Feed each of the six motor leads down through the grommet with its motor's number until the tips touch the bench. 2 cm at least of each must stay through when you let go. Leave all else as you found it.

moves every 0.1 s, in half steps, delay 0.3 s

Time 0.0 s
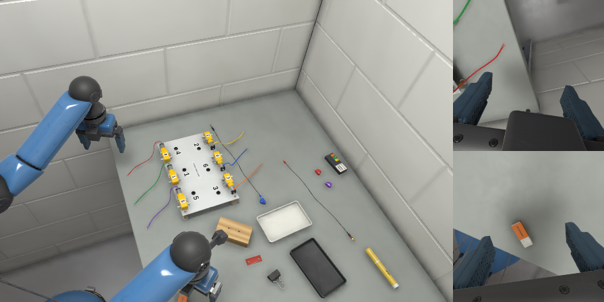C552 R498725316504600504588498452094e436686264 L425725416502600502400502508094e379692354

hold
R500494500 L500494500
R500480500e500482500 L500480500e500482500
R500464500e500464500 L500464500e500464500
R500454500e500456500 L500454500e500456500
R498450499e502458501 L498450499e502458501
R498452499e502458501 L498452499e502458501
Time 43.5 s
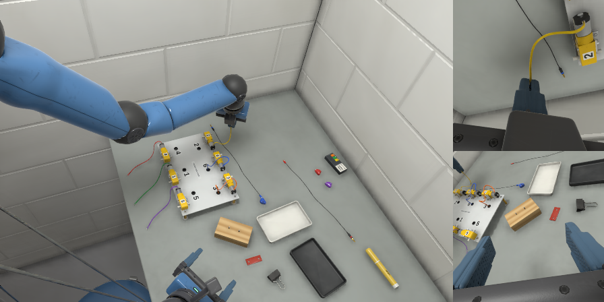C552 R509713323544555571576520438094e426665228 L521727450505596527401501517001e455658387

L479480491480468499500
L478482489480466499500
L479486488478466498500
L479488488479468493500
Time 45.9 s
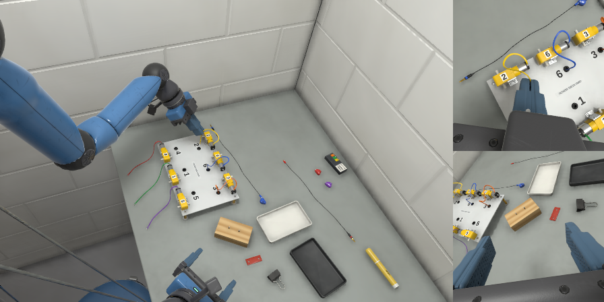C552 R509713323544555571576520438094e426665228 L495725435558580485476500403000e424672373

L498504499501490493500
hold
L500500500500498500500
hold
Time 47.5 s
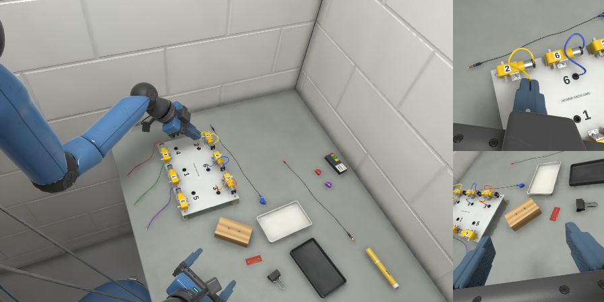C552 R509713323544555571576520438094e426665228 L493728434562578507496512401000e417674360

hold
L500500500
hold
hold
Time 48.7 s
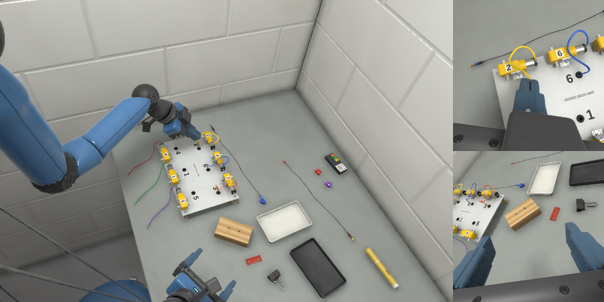C552 R509713323544555571576520438094e426665228 L494728434562578508496514401000e417674360

L500506500
L500504500
L500502500
hold
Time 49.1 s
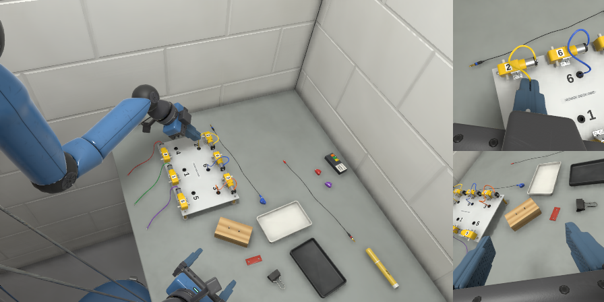C552 R509713323544555571576520438094e426665228 L494729434562578508496514401000e418674361

hold
L500506497503500503500
L502514494507500504500
L504518493509500505500
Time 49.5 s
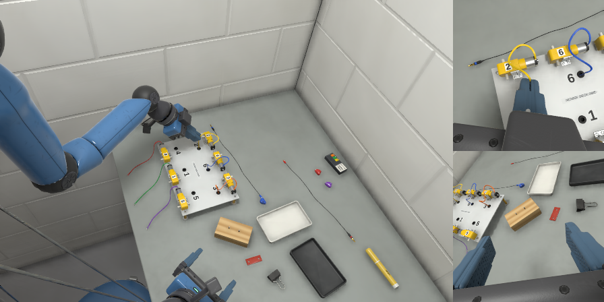C552 R509713323544555571576520438094e426665228 L494730434562578508496514401000e418674361

L502516494509500505500
L501508496
L500502500502500501500
hold
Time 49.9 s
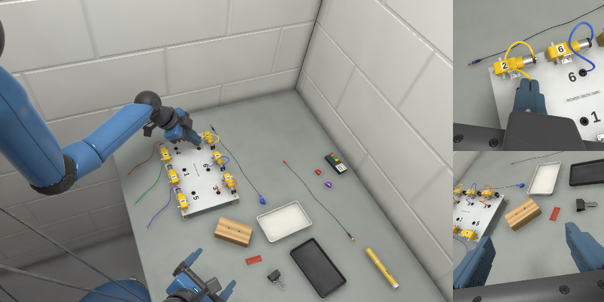C552 R509713323544555571576520438094e426665228 L494733433559579512496519402000e417674359

hold
hold
hold
hold
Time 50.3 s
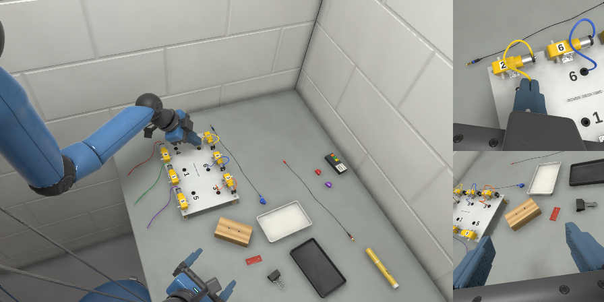C552 R509713323544555571576520438094e426665228 L494734433559580514495520402000e417674359

L500500497
L500504497
L500508500
L500512500494498501500
L500514500489498501500
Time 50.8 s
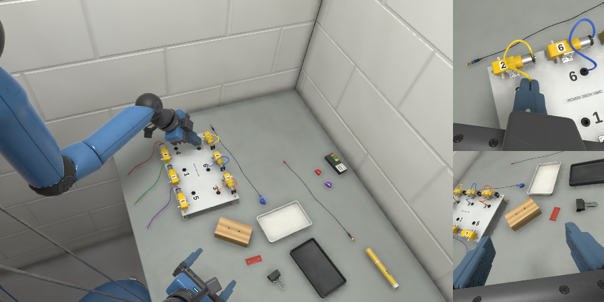C552 R509713323544555571576520438094e426665228 L494734433559580514495520402000e417674359

L499514502489500501500
L495512503489500501500
L495512503489498501500
L497510500490498500513
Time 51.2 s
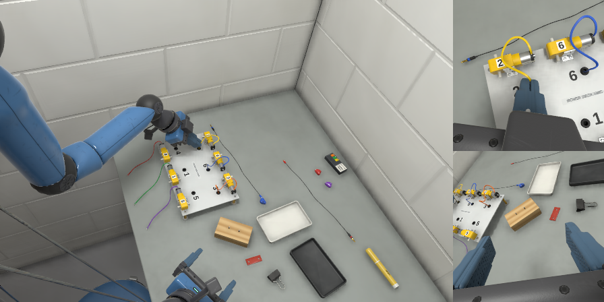C552 R509713323544555571576520438094e426665228 L494737433558581510496515401000e418674361

L498506499
hold
hold
hold
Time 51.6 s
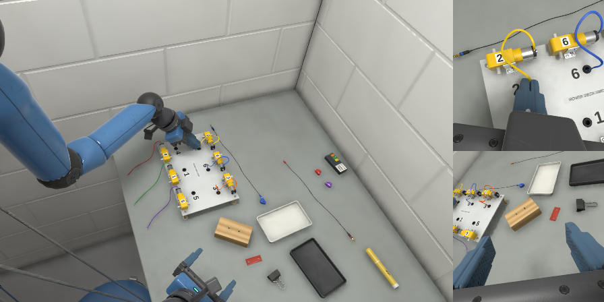C552 R509713323544555571576520438094e426665228 L493739433558581505497508400000e419674363

hold
hold
hold
hold
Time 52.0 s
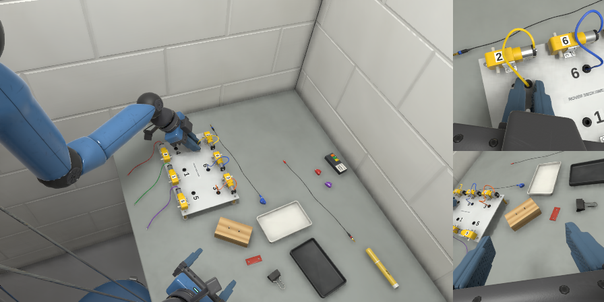C552 R509713323544555571576520438094e426665228 L493739433558581504497507400013e419674364

hold
R493500502 L493492499499500502509
R486500507 L484484500499498504500
R474500512503492497500 L473472498500492513500
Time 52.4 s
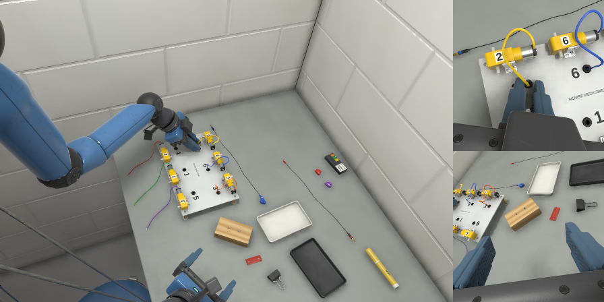C552 R509713323544555571576520438094e426665228 L493739433558581504497507400013e419674364

R462502515504484493500 L464462496499484520500
R455504517505478488500 L460456495498480524500
R451506522506470484500 L460456492497480529500
R450508523506466484500 L459458490496478530500
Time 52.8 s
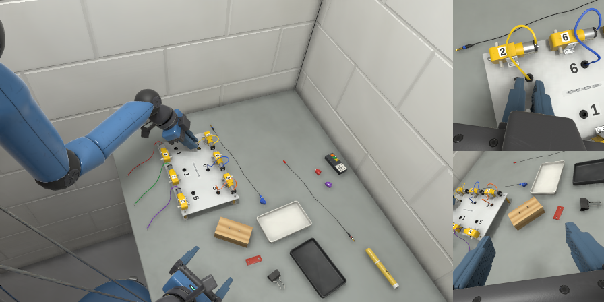C552 R506713325543554573577520440094e427665225 L490736433554584505499507400013e418674362

R450510523507466485500 L456464490493478531500
R448510522508466484500 L452474486491478529500
R447510524508466484500 L447480485491478529500
R447512524507466482500 L444490483490478528500
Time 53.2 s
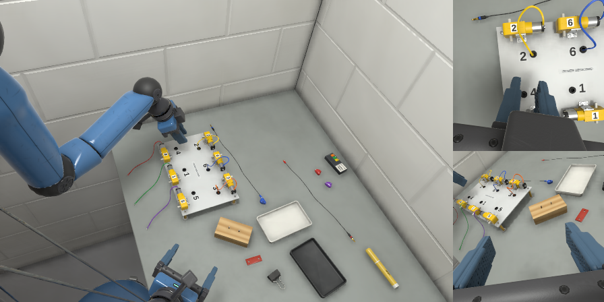C552 R494715330530546583591512461094e427664222 L480725431532594511516506401022e417674358

R448512522507466482500 L441498480488478527500
R448512519507464482500 L437510479487478528500
R448512519506464484500 L437522479486478527500
R449512520507466485500 L440534479486478527500
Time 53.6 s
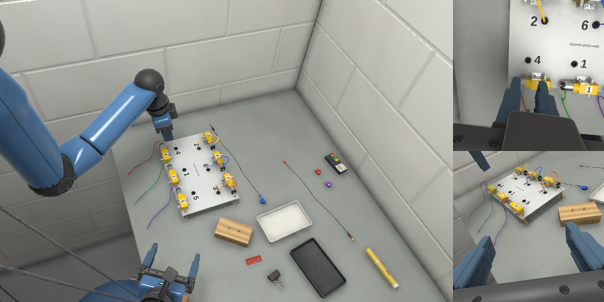C552 R482717335513539591599501485094e430665222 L468722428510599508531505405022e417674358

R451512522507466485500 L441544480484476526500
R451510519507466482500 L449554484482476524500
R455508517507466482500 L459560484482478524500
R456508516506466484500 L472558490482478524500
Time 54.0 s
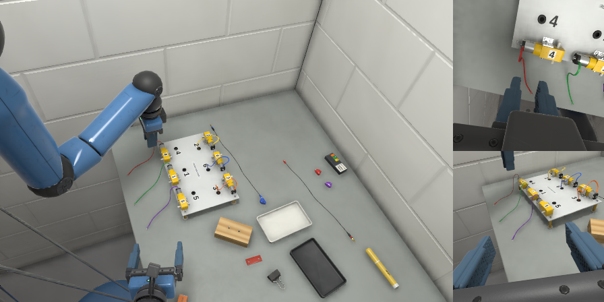C552 R473720339496534594599490508094e433666224 L456726424491600499544503410022e416674358

R462506515506466484500 L485550493482478522500
R468504510507466485500 L496534499484482516500
R475504508507468485500 L500522500488486511500
R485502506506474487500
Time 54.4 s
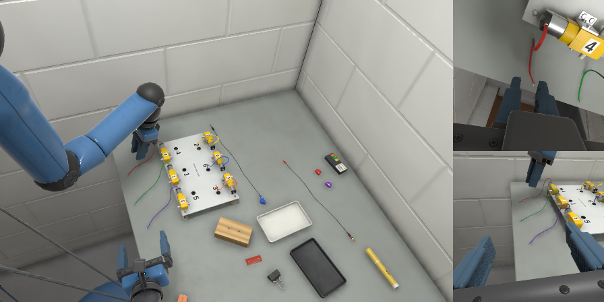C552 R461722343474531591590475535094e438669229 L446740420473594481561501420022e421674366

R492500501502482491500 L500502497499498502500
R496498499501490496500
hold
L500498500
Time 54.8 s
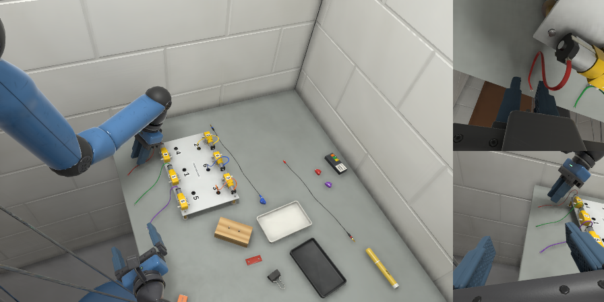C552 R457723345458530585578464551094e441671235 L446744420469591472567500426022e424673370

R500500500
hold
L500506500
L498514499
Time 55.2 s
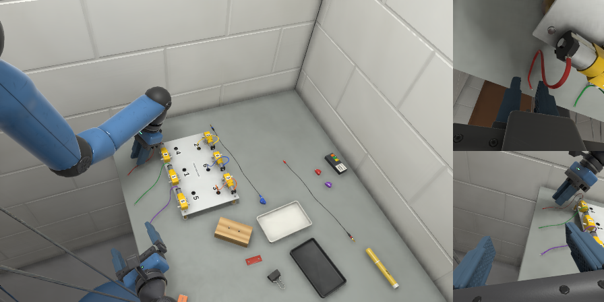C552 R456723344456531584576463553094e441671235 L446744420469591472567500426022e424673370

L500520497
L500520497
L498518499500498500500
L500514500
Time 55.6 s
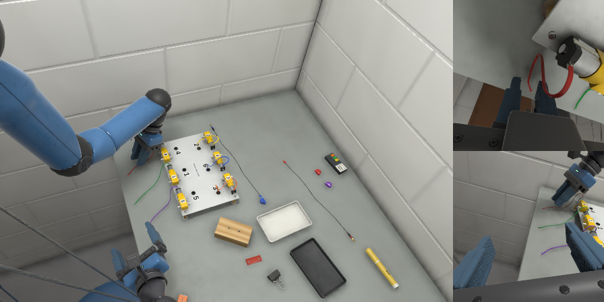C552 R456723344456531584576463553094e441671235 L446746420468590471567500426022e424673371

L502508501
hold
hold
L500500500500500500478
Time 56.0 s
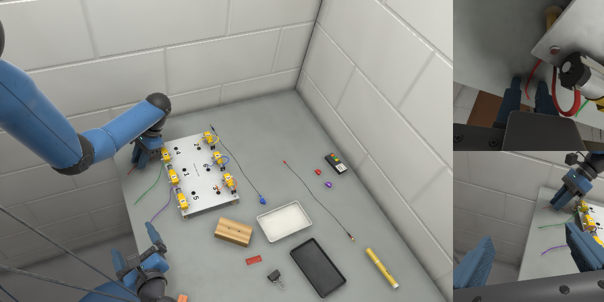C552 R456723344456531584576463553094e441671235 L446750420469590471568500427022e424672372

hold
hold
hold
hold
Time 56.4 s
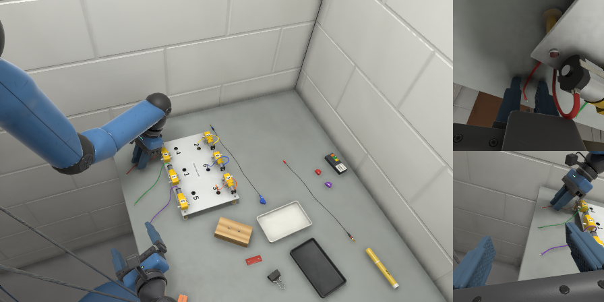C552 R456723344456531584576463553094e441671235 L446750420469591471568500427022e425672372

hold
hold
hold
L500492500
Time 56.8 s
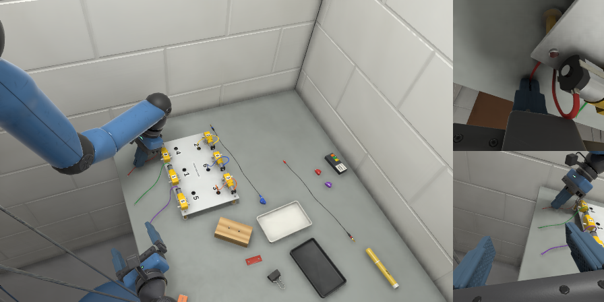C552 R456723344456531584576463553094e441671235 L446750420469591471568500427001e425672372

L500484500
L503468500503496497500
L504456501505490494500
L509448502510482490500
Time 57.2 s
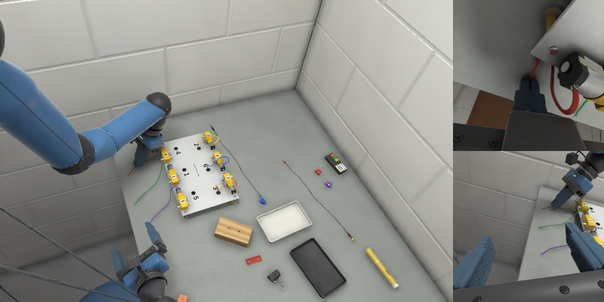C552 R456723344456531584576463553094e441671235 L446749420469591471568500427001e424672371

L510446503516476487500
L513450503517472486500
L515452504519470487500
L516456506521470487500
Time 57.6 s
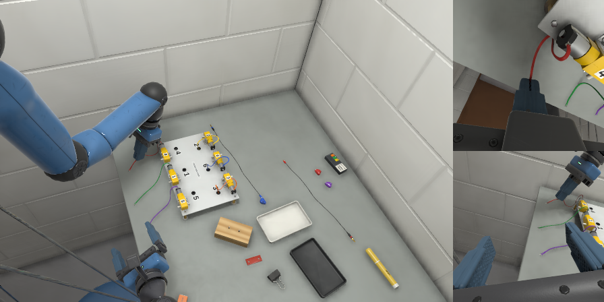C552 R456723344456531584576463553094e441671235 L447739420477594474575500434001e422673368

L518462507521472487500
L519466508522472489500
L522468508522470489500
L522472508522470492500
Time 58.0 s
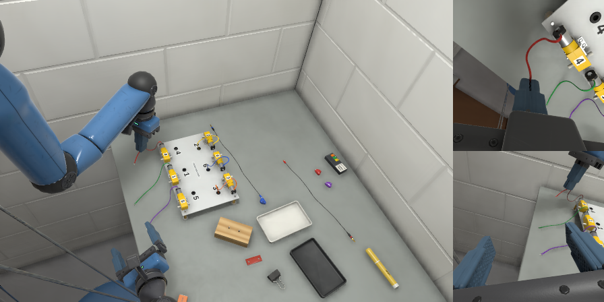C552 R456723344456531584576463553094e441671235 L451728421493599488589500454001e416674359

L522474511524470494500
L524478512524472494500
L525482513524472494500
L527488512524470496500
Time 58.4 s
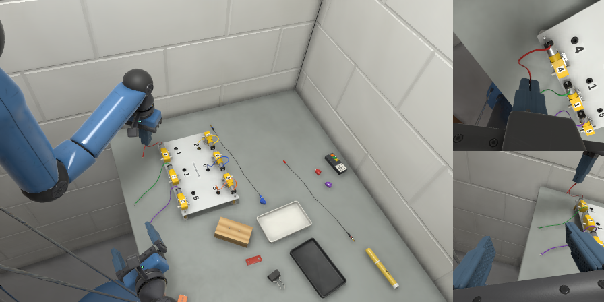C552 R456723344456531584576463553094e441671235 L456722423500600504597501475001e414675354

L527492512524470499500
L525494513526472500500
L525496513526472500500
L527500514524472502500
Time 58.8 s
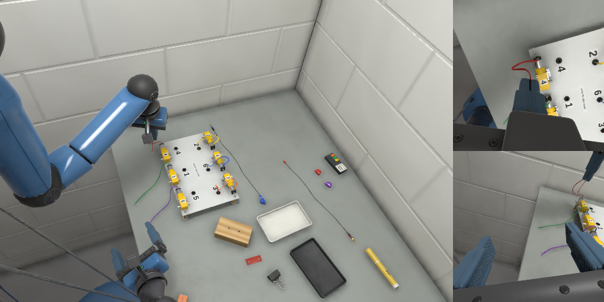C552 R456723344456531584576463553094e441671235 L462719426500597523600501498001e412674352

L526504516523472503500
L526508516525470505500
L525512513525470505500
L525516513523472506500
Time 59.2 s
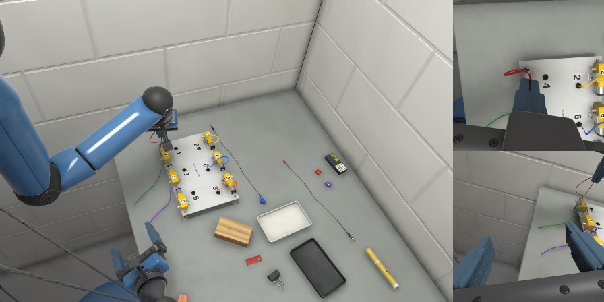C552 R456723344456531584576463553094e441671235 L467719429493592538599501517001e412674353

L523518513522472508500
L520518514522472511500
L517518511521470512500
L514516509520472511500
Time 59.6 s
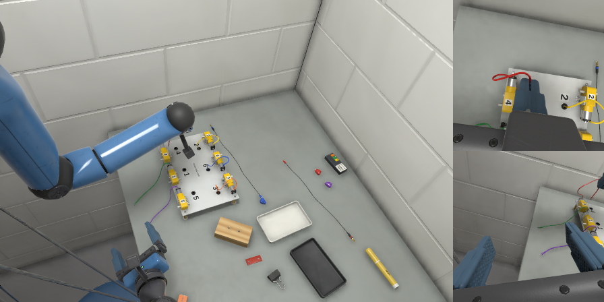C552 R456723344456531584576463553094e441671235 L473722432477582552591500541001e420674358

L509514508517474511500
L506510505512480510500
L505504504508488506500
hold
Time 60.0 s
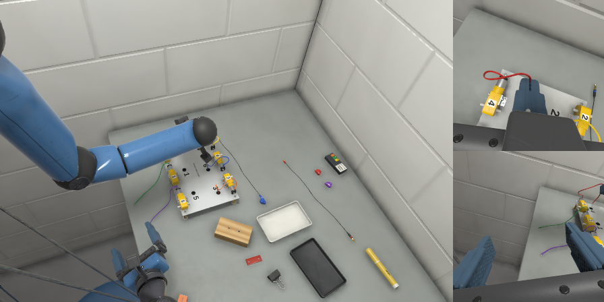C552 R456723344456531584576463553094e441671235 L476726434460572557582500557001e428673362

hold
L498500499500500500500
hold
hold
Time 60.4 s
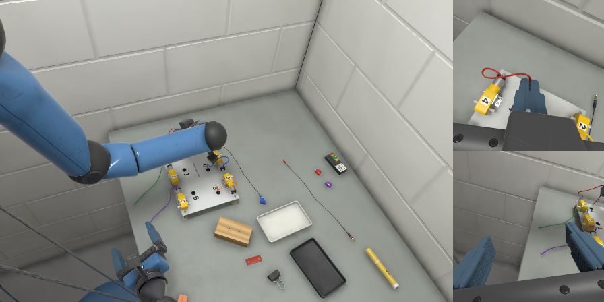C552 R456723344456531584576463553094e441671235 L477727435453567557577500564001e435671365

hold
hold
hold
L498500496507496495500
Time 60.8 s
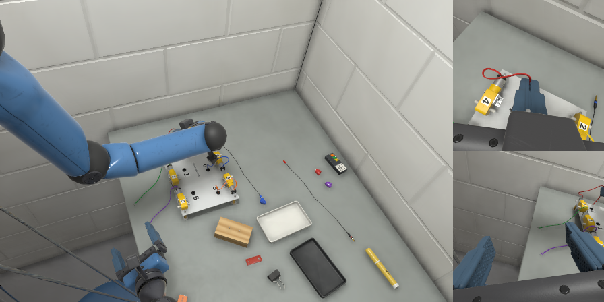C552 R456723344456531584576463553094e441671235 L477727435452567557577500564001e435671365

L498502493512494489500
L498504493512494489500
L498502496510494490500
L498502496508496494500
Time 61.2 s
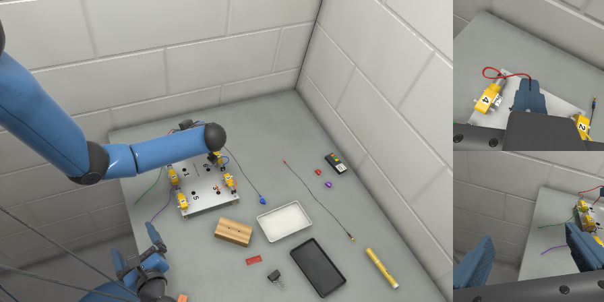C552 R456723344456531584576463553094e441671235 L476727435453567558576496565001e435672365

hold
L500502500
hold
hold
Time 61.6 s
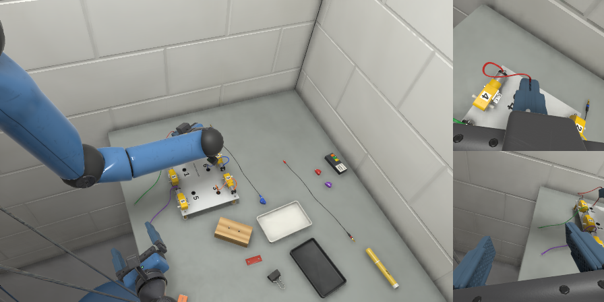C552 R456723344456531584576463553094e441671235 L476728434455565561573487567001e432672363

hold
hold
hold
hold
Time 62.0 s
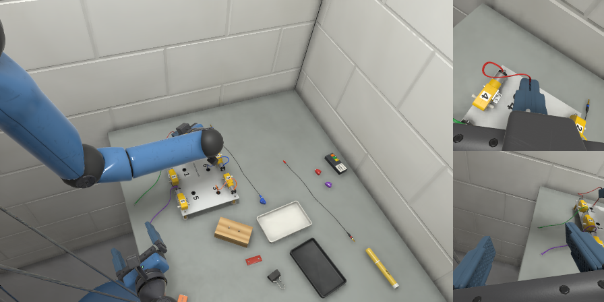C552 R456723344456531584576463553094e441671235 L476728434455565561573487567001e432672363

hold
L500500503
L500504503
L500506500
L500506500
